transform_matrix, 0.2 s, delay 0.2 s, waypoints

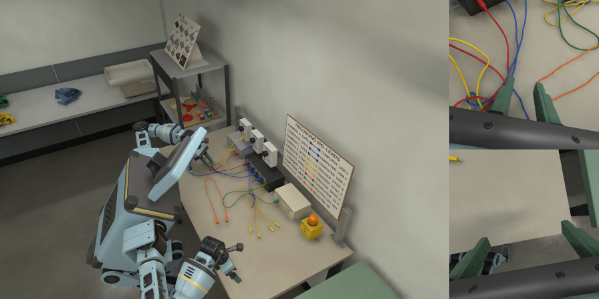R 385 -372 148, 33 9 -94, 26 -97 0, 110. L 414 357 92, 50 -37 -78, -58 -82 1, 31. Base. Camera 270 -1028 1310, 13 77 -63, 98 -20 -4
right matrix: 0.908 0.256 0.332 0.385 0.240 -0.967 0.089 -0.372 0.343 -0.001 -0.939 0.148; gripper: 0.110
left matrix: 0.642 -0.578 0.504 0.414 -0.446 -0.816 -0.368 0.357 0.624 0.012 -0.781 0.092; gripper: 0.031
base: 0.000 0.000 0.000

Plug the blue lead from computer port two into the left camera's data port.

right matrix: 0.908 0.256 0.331 0.385 0.240 -0.967 0.088 -0.372 0.343 0.000 -0.939 0.148
left matrix: 0.554 -0.708 0.437 0.396 -0.544 -0.706 -0.454 0.374 0.630 0.013 -0.776 0.093
base: 0.000 0.000 -0.001
